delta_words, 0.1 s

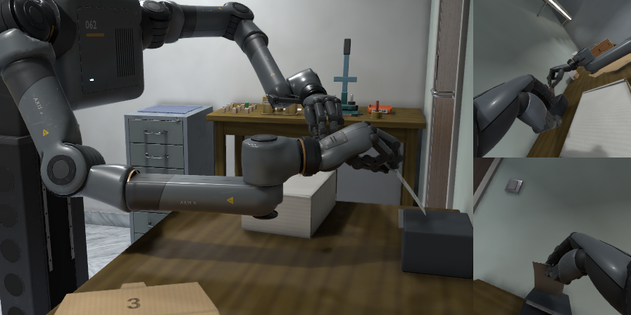R 256 224 932, 78 55 30, 62 -77 -18, 0, tips 17 39 124, 24 53 125, 6 55 124, -13 42 61. L 187 231 1184, 8 82 -57, -18 57 80, 23, tips 17 -27 124, 25 -66 125, 6 -67 125, -13 -40 67. Base. Camera 1192, 0 22 97, 100 1 0

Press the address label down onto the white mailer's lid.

R left 22 up 13 away 30 tipnear 1 tipright 2t500503499i500498499m500498500r500500500 L left 4 down 11 tipaway 1 cw 2 tipright 2 close 3t500498500i500501500m500502500r500500500 B500500500
